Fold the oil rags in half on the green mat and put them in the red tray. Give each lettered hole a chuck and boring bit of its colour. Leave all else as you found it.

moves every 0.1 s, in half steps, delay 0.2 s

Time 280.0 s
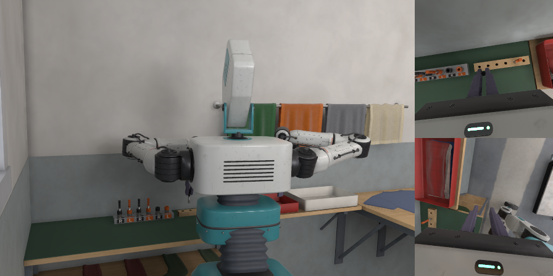C508 R578614657499599514542513410034e651555629 L480626694487593535594500535010e426561627

L451500483
L453500484
L456500485
L458498486
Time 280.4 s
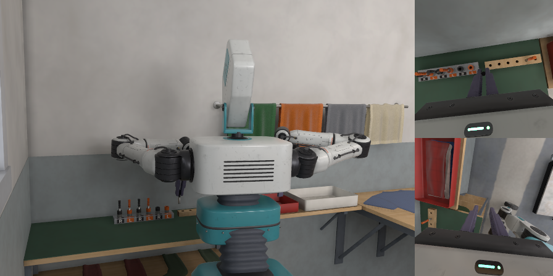C508 R578614657499599514542513410034e651555629 L468626690487593535594500535010e417561620

L458498486
L462500488
L464500488
L465500491
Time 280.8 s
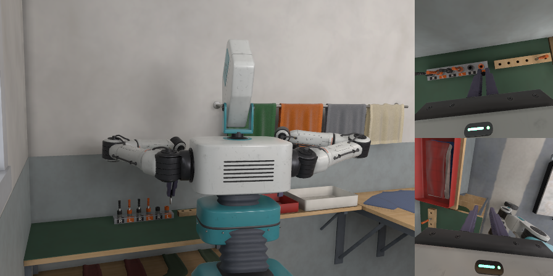C508 R578614657499599514542513410034e651555629 L459625687487593535594500535010e410561614

L465500497
L464500505
L470500512
L476502517
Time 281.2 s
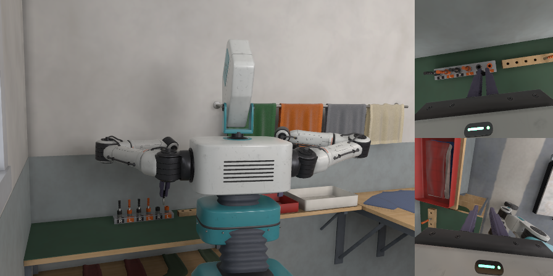C508 R578614657499599514542513410034e651555629 L450626685487593535594500535010e406562608

L482508519
L488512519
L494508510
hold
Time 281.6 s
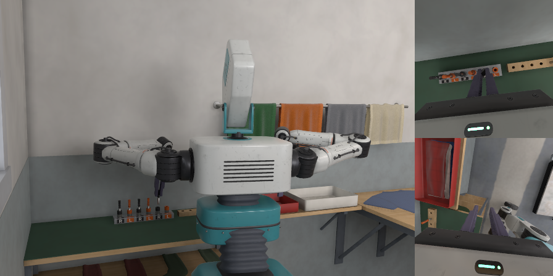C508 R578614657499599514542513410034e651555629 L445626688487593535594500535010e405562607

hold
hold
L499502502
L500504500500502500500
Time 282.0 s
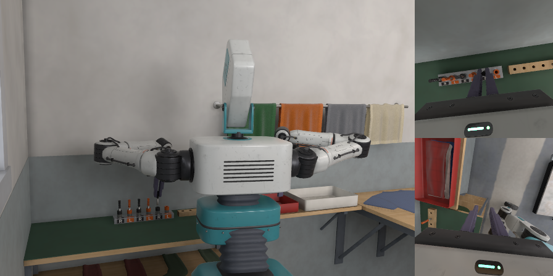C508 R578614657499599514542513410034e651555629 L444627689487593535594500535010e405563607

L503508499
L500508500
L500508500
L500510500
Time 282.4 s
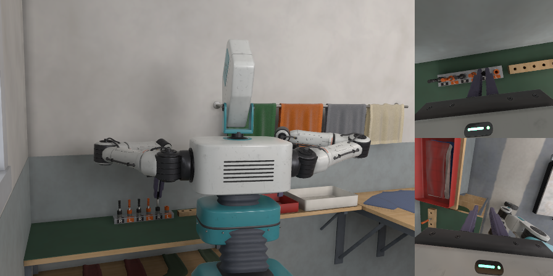C508 R578614657499599514542513410034e651555629 L444628689487593535594500534010e405563607

L500512500
L500512500
L500510500
L500510500
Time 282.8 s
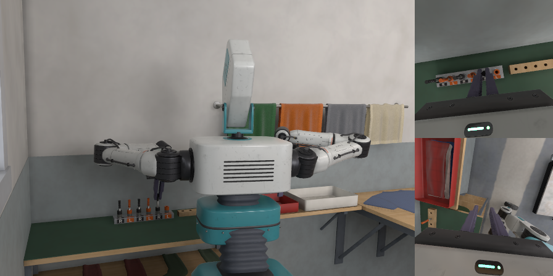C508 R578614657499599514542513410034e651555629 L444631689487593535594500534010e405564607

L500510500
L500512500
L500512500
L500510500
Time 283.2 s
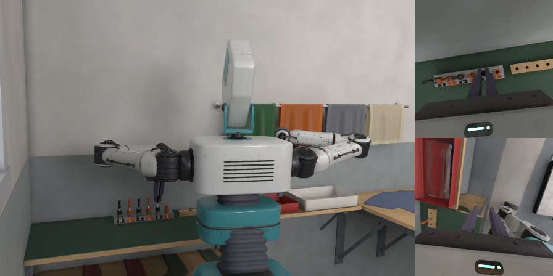C508 R578614657499599514542513410034e651555629 L444633689487593535594500534010e405565607

L500508500
L500508500
L500508500
L500508500
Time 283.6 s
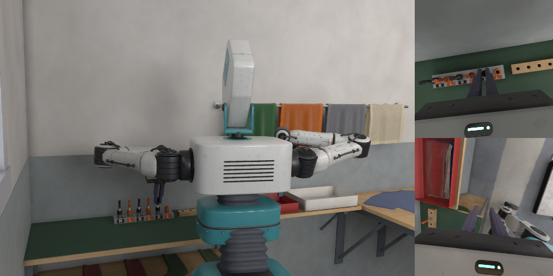C508 R578614657499599514542513410034e651555629 L444635689487593535594500534010e405566607

hold
L500510500
hold
hold
L500506500
L500502500500500500515
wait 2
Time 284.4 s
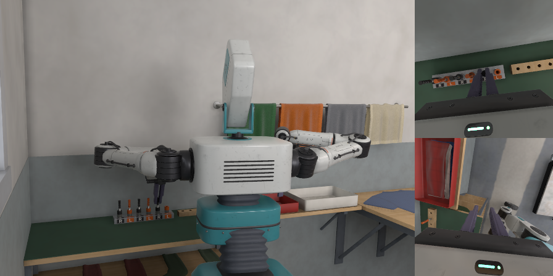C508 R578614657499599514542513410034e651555629 L444635689487593535594500534010e405566608

hold
hold
hold
L500498500
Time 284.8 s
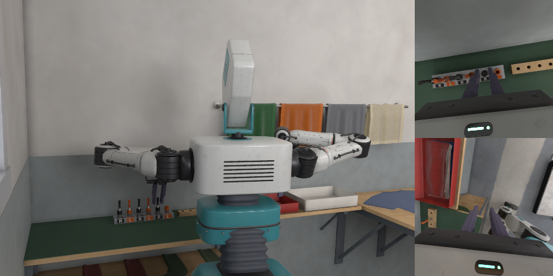C508 R578614657499599514542513410034e651555629 L444636689487593535594500534025e405566608

hold
hold
hold
hold
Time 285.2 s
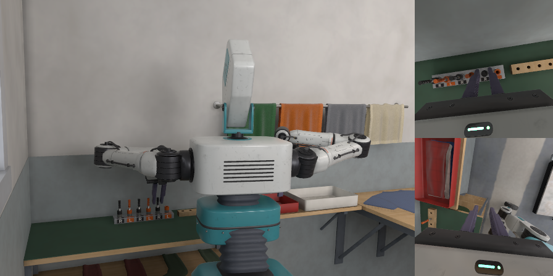C508 R578614657499599514542513410034e651555629 L444636689487593535594500534025e405566607

L505494487
L509486471
L510482468
L511484472
